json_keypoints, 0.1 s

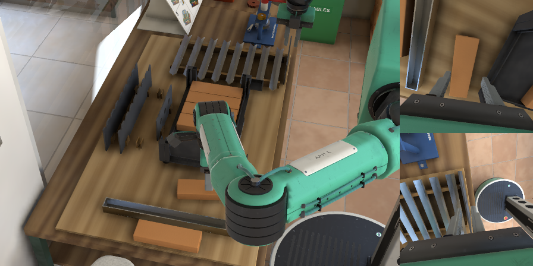R 371 -324 121, 0 0 -100, -100 -9 0, 20. L 474 252 71, 0 -1 -100, 26 -97 1, 66. Base. Camera 252 1129 1121, 19 -68 -71, -96 -29 2
{"right": {"points": [371.0, -323.4, 241.4, 391.2, -322.1, 121.5, 351.8, -325.7, 121.3]}, "left": {"points": [473.5, 253.6, 190.5, 484.9, 210.8, 71.1, 462.7, 293.4, 70.0]}, "base": [0.0, 0.0, 0.000]}

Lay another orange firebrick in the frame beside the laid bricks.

{"right": {"points": [371.2, -323.8, 241.3, 391.4, -322.4, 121.4, 352.0, -326.0, 121.2]}, "left": {"points": [471.5, 262.4, 186.8, 482.8, 220.9, 66.9, 459.5, 303.3, 66.7]}, "base": [0.0, 0.1, 0.000]}
